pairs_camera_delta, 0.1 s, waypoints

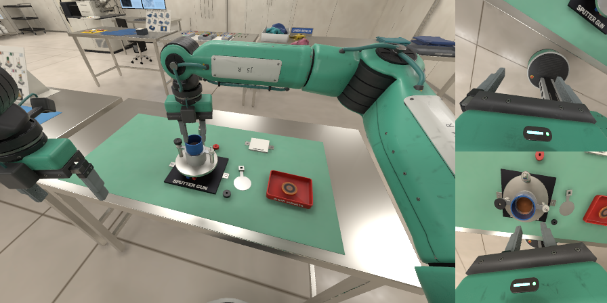R -95 -42 513, 0 73 68, 100 -3 4, 40. L -306 83 347, 0 74 68, 100 -2 2, 110. Camera 503, 0 -74 -68

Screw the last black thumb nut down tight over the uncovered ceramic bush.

R: position x=+85 y=+121 z=+21 rotation rx=-0.6 ry=-52.2 rz=-48.0 | L: position x=-1 y=+0 z=+0 rotation rx=+0.0 ry=-0.1 rz=+0.0
